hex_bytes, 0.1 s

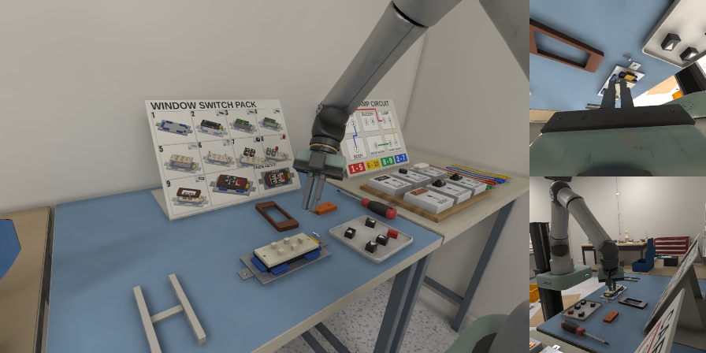R 117 273 543, -22 86 -46, 91 0 -42, 8. Camera 346, 2 36 93, 100 -6 0

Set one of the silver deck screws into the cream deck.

7C182E83B8CE6E28ECED6
